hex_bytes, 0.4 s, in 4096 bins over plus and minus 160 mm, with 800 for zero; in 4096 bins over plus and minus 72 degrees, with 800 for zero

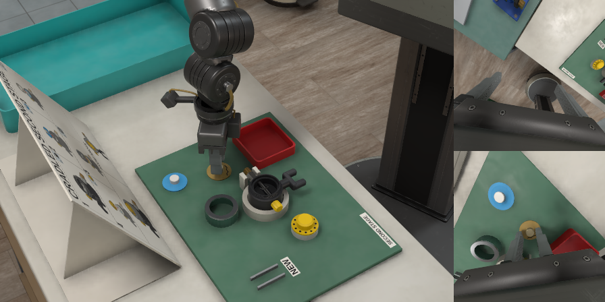R -49 984 966, 0 100 0, 12 0 99, 26. L 384 785 679, 0 100 0, -80 0 59, 110. Camera 1024, -2 70 71, 100 3 0

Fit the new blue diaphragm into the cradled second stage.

AF36AF6E2800800800B50800801800800800800000
